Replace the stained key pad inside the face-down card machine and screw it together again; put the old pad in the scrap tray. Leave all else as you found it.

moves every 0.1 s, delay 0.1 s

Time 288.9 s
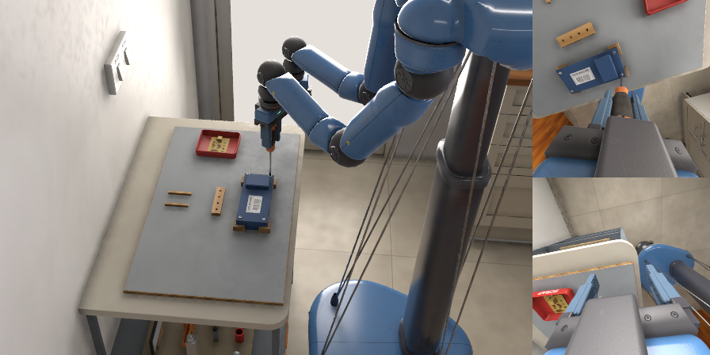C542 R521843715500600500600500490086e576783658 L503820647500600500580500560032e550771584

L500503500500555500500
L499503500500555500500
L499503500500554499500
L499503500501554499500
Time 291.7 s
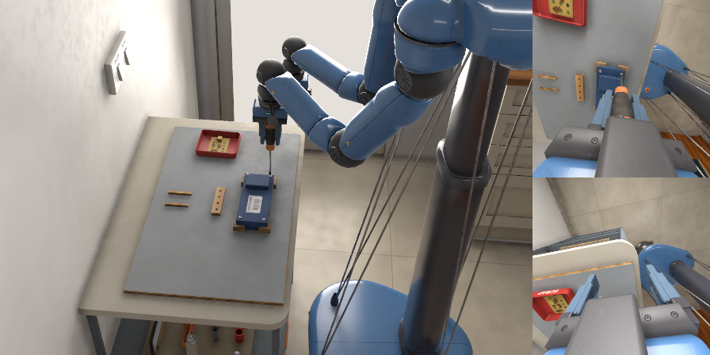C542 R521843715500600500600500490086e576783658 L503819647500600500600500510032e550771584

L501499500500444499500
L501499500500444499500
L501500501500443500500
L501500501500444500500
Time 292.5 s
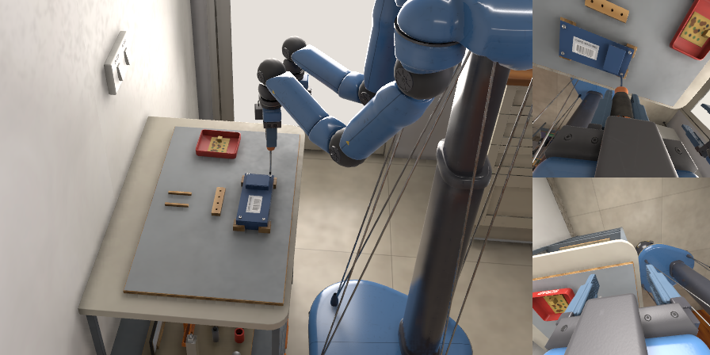C542 R521843715500600500600500490086e576783658 L503819648500600500474500596032e550771584

L500500500500447500500
L500503500500468500500
L500506500500489500500
L500504500
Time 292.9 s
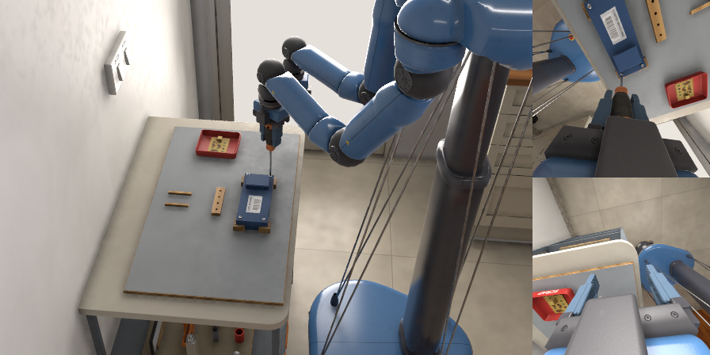C542 R521843715500600500600500490086e576783658 L503820648500600500423500564032e550771584

hold
hold
L500502500500525500500
L501502499500549500500
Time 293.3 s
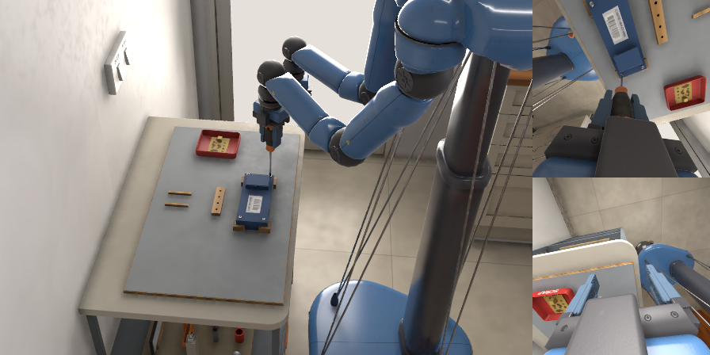C542 R521843715500600500600500490086e576783658 L503820648500600500433500574032e550771584

L501503499500556500500
L500503499500557500500
L500502499500558500500
L500502499500558500500
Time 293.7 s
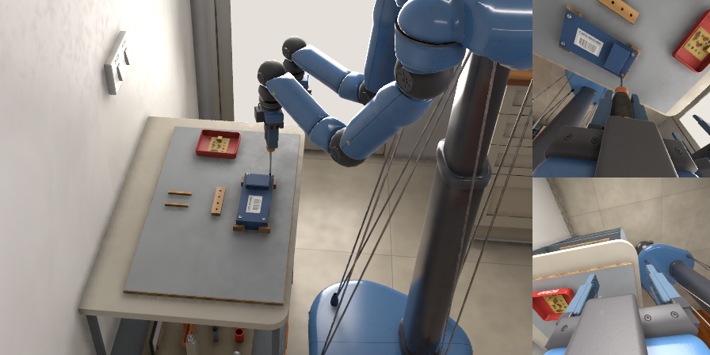C542 R521843715500600500600500490086e576783658 L503820648500600500501500600032e550771584

L500503499500558500500
L499503499500558500500
L499502499501557500500
L499502499501557500500
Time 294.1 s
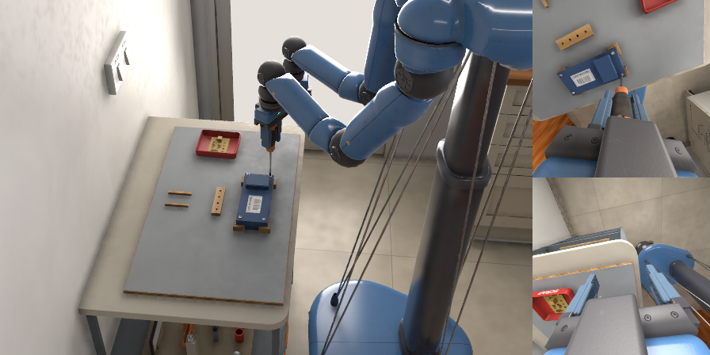C542 R521843715500600500600500490086e576783658 L503820647500600500577500564032e550771584

L499503500500558500500
L499503500500558500500
L499503500500558500500
L499503500500558500500
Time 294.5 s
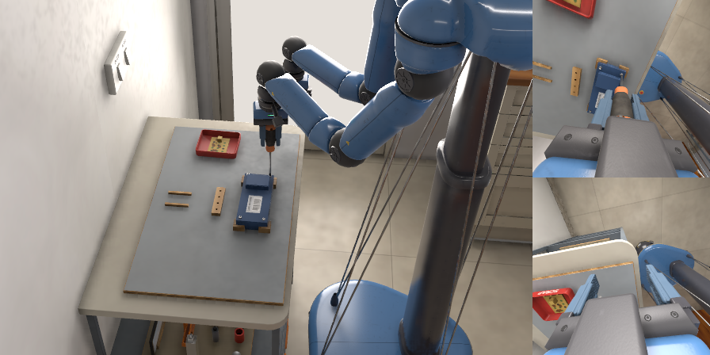C542 R521843715500600500600500490086e576783658 L503820647500600500596500471032e550771584

L500503500501558500500
L500503500501557500500
L500503501500557500500
L500503501500558500500
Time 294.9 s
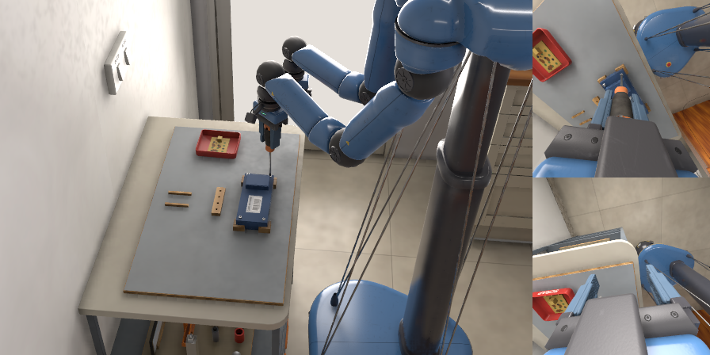C542 R521843715500600500600500490086e576783658 L502820648500600500541500409032e550771584

L500503501500558500500
L500502501500558500500
L500503500500558500500
L501502500501554500500
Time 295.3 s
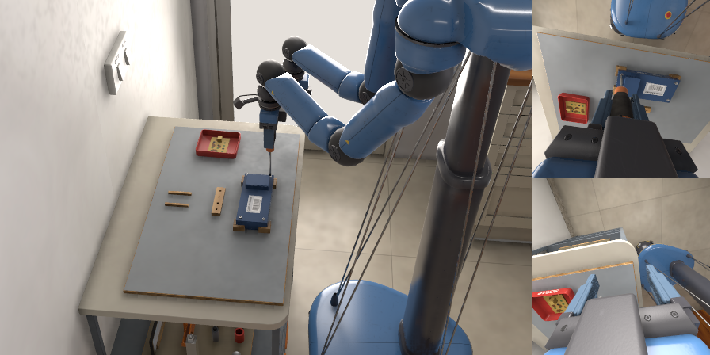C542 R521843715500600500600500490086e576783658 L503821648500600500456500410032e550771584

L500499500501534500500
L500495500500508500500
L500495500500478500500
L500497500500455500500
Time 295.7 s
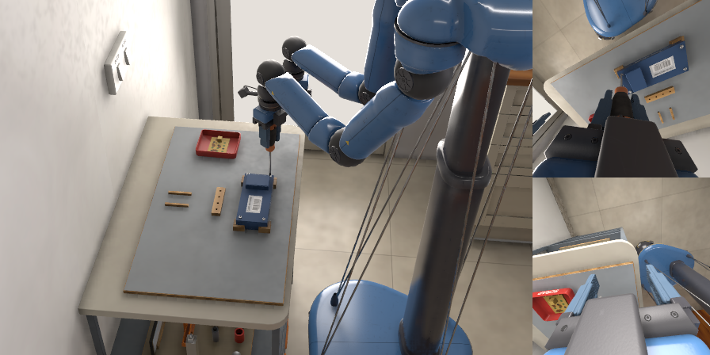C542 R521843715500600500600500490086e576783658 L503819648500600500437500422032e550771584

L500499499500446499500
L500499498500444500500
L500500499500443500500
L500500499500443500500
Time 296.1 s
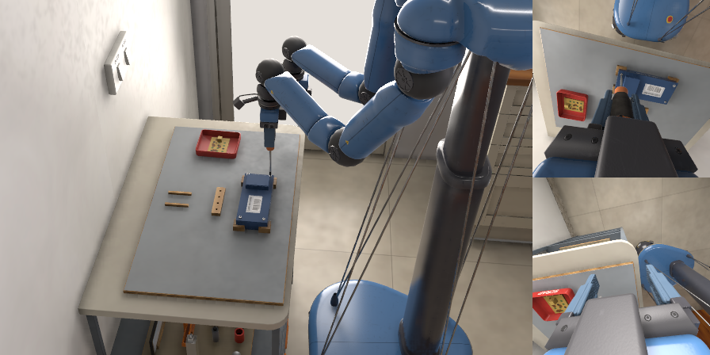C542 R521843715500600500600500490086e576783658 L503819648500600500526500403032e550771584

L500500499500444500500
L501499499500444500500
L501499499500444500500
L501500499500443500500
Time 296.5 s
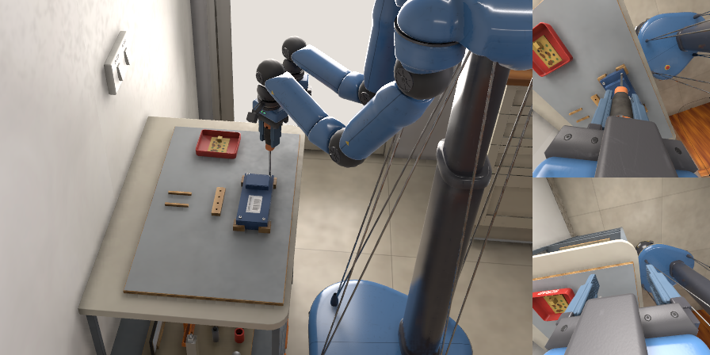C542 R521843715500600500600500490086e576783658 L503819647500600500585500447032e550771584

L501500500500443499500
L501500500500444499500
L501499500500443500500
L502500500500443500500
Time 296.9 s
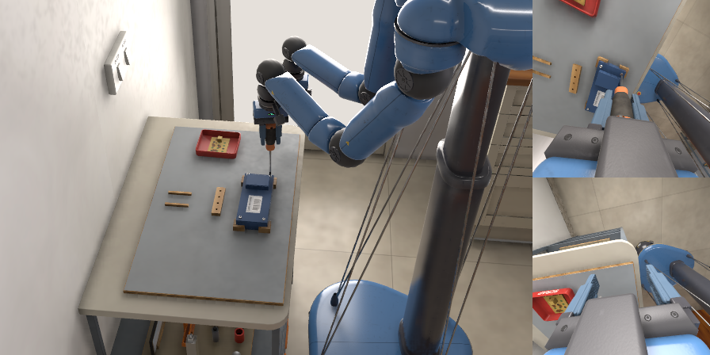C542 R521843715500600500600500490086e576783658 L503819647500600500591500541032e550771584

L501500500500444500500
L501499501500444500500
L501499501500444500500
L500500501500443500500
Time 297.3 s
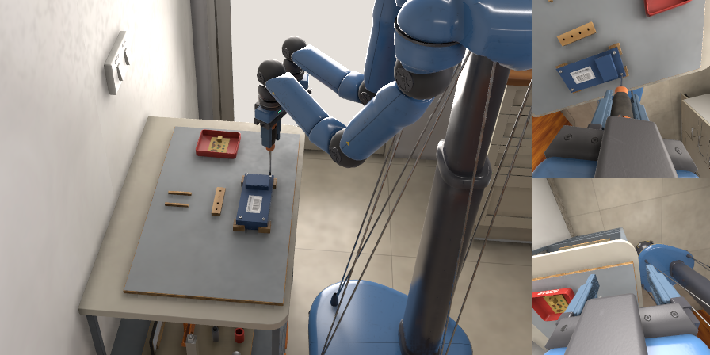C542 R521843715500600500600500490086e576783658 L503819648500600500538500593032e550771584

L500500501500443500500
L500499501500443500500
L500499501500444500500
L500500500500448500500
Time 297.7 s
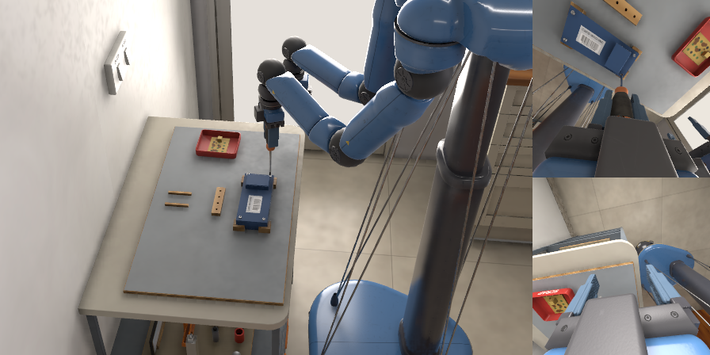C542 R521843715500600500600500490086e576783658 L503819648500600500453500589032e550771584

L500503500500467500500
L500506500
L500505500
L501502500500500500500
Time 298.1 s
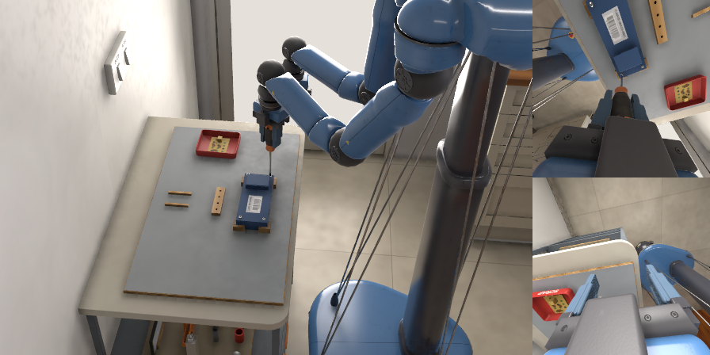C542 R521843715500600500600500490086e576783658 L503821648500600500423500564032e550771584

hold
hold
L500503499500525500500
L500503499500549500500
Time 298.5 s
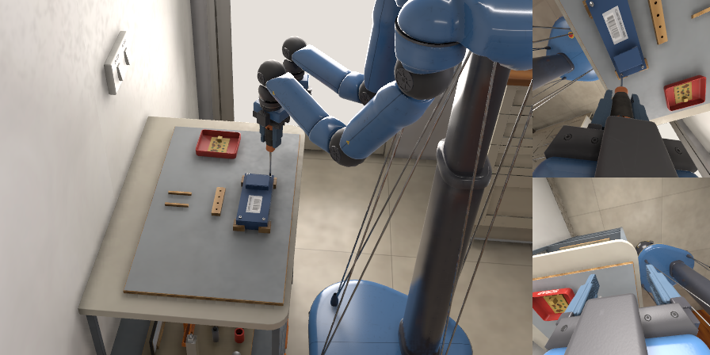C542 R521843715500600500600500490086e576783658 L503821648500600500426500567032e550771584

L500503498500556500500
L500503498500557500500
L500503499500558500500
L500503499500558500500
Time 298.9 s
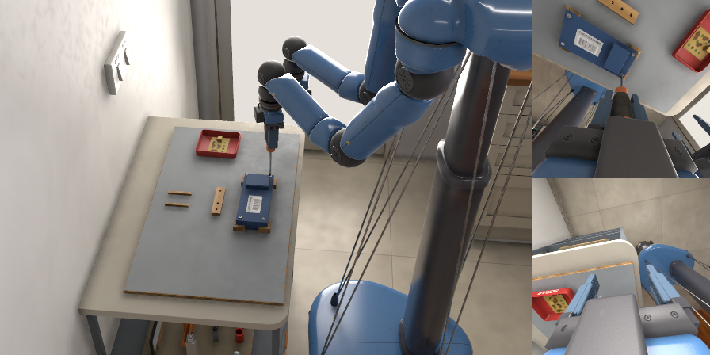C542 R521843715500600500600500490086e576783658 L503821648500600500512500599032e550771584

L500503499500557500500
L499503499500557500500
L499503499500558500500
L499503499500558500500
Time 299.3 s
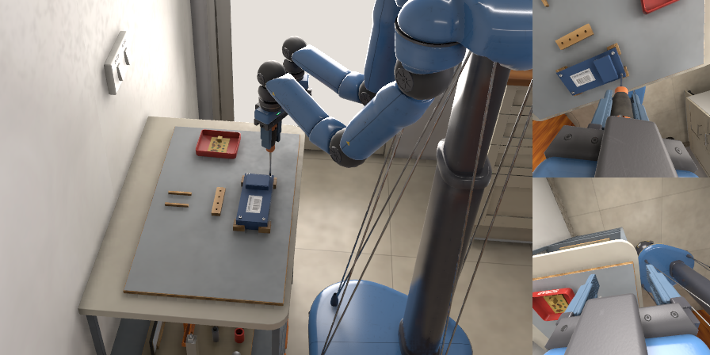C542 R521843715500600500600500490086e576783658 L503821648500600500577500564032e550771584

L499503499500558500500
L499503499500558500500
L499503500500557500500
L499503500500557500500
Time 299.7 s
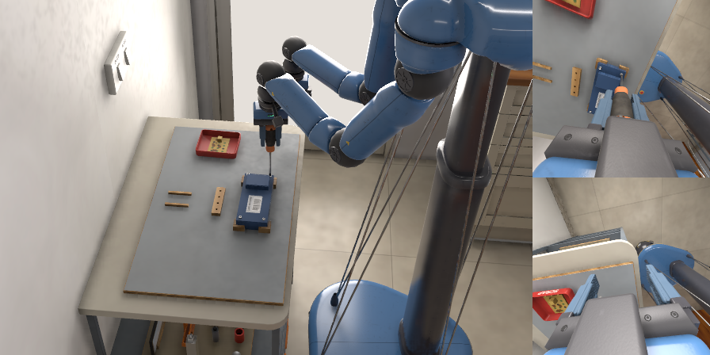C542 R521843715500600500600500490086e576783658 L503821647500600500596500471032e550771584

L499503500501558500500
L500503500501558500500
L500503501500558500500
L500503501500558500500
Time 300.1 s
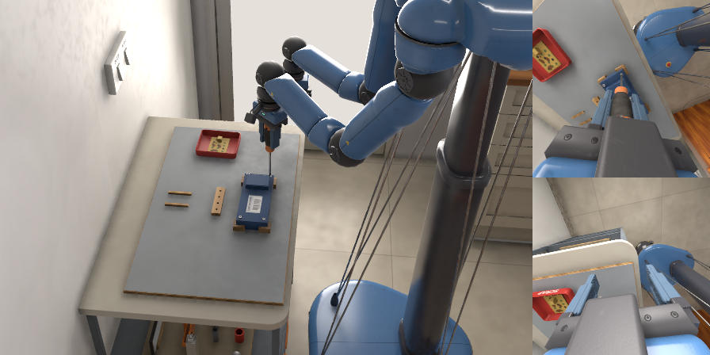C542 R521843715500600500600500490086e576783658 L502821648500600500550500413032e550771584

L500503501500557500500
L500503500500557500500
L501503500501558500500
L501502500501554500500
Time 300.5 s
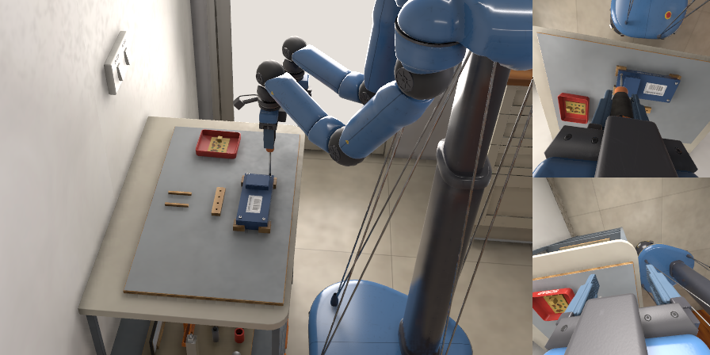C542 R521843715500600500600500490086e576783658 L503821648500600500456500410032e550771584

L500499500500533500500
L500496500500508500500
L500495500500479500500
L500497499500455500500
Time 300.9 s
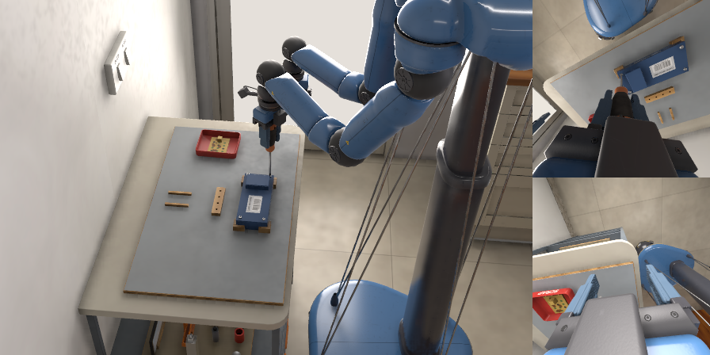C542 R521843716500600500600500490086e576783658 L503820648500600500444500417032e550771584

L500499499500445500500
L500499499500444500500
L500499499500444500500
L500500499500443500500
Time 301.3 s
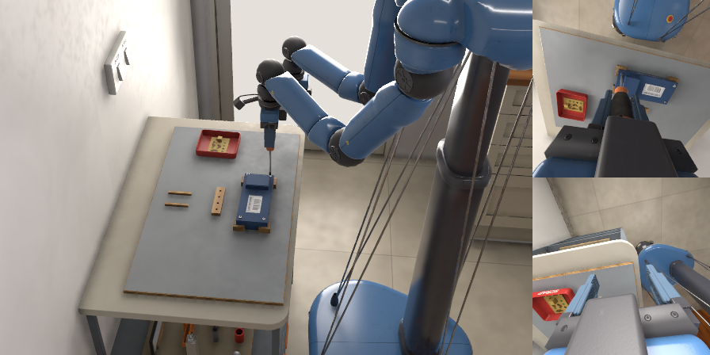C542 R521843715500600500600500490086e576783658 L502819648500600500525500403032e550771584

L500500499500443500500
L501500499500444500500
L501499499500444500500
L501499499500444500500
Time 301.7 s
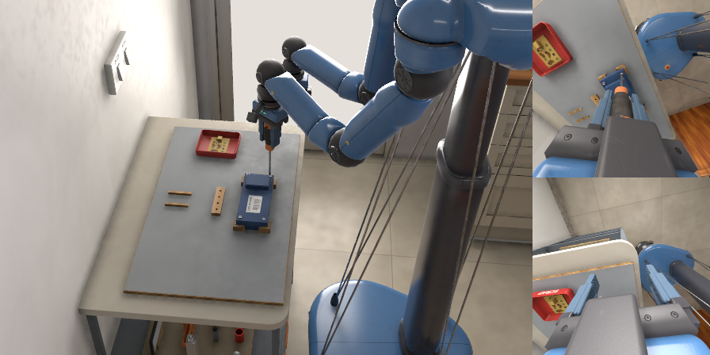C542 R521843715500600500600500490086e576783658 L503819647500600500590500457032e550771584

L501500500500443500500
L501500500500443500500
L501500500500444500500
L501499500500444500500
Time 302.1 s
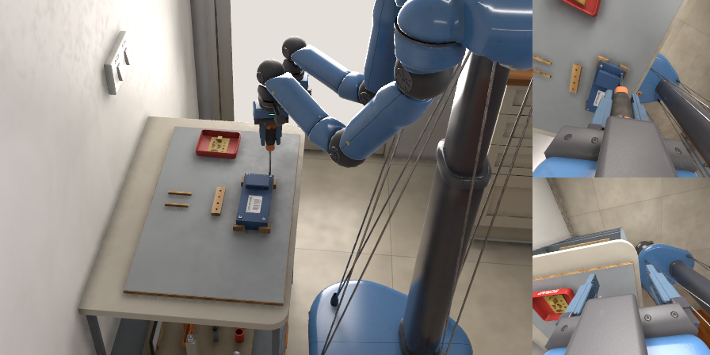C542 R521843715500600500600500490086e576783658 L503819647500600500591500541032e550771584

L501499500501443500500
L501499501501443500500
L501500501500444500500
L501500501500444500500
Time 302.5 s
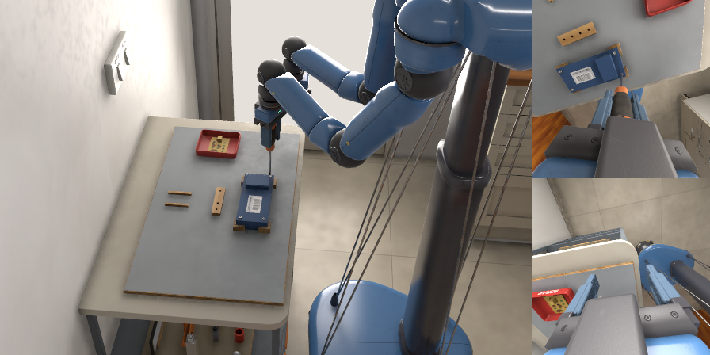C542 R521843715500600500600500490086e576783658 L503819648500600500538500593032e550771584

L500500501500443500500
L500500501500443500500
L500499501500443500500
L500500501501448500500
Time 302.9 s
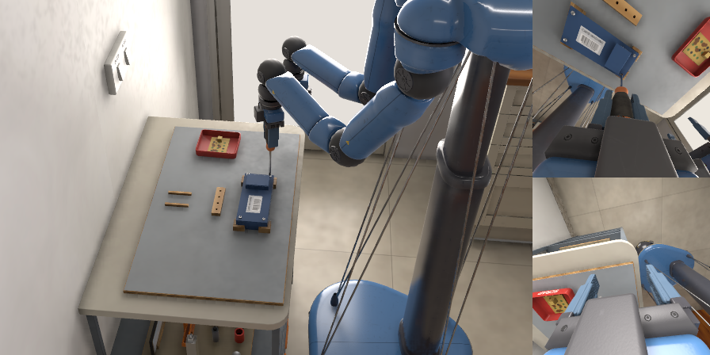C542 R521843715500600500600500490086e576783658 L503820648500600500444500583032e550771584

L500503500501468500500
L500506499500489500500
hold
hold
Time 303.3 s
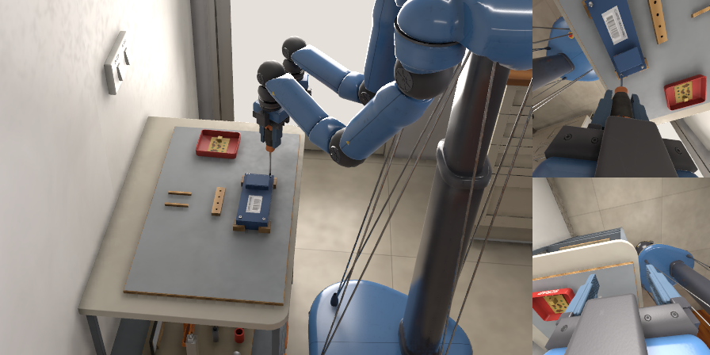C542 R521843715500600500600500490086e576783658 L503821648500600500423500563032e550771584

L501503500500524500500
L501503499500548500500
L500503499500557500500
L500503499500558500500
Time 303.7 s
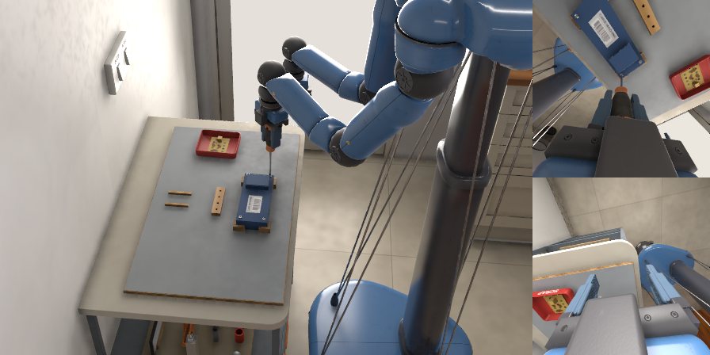C542 R521843715500600500600500490086e576783658 L503821648500600500469500595032e550771584

L500503499500558500500
L500503499500558500500
L499503499500558500500
L499503499500557500500
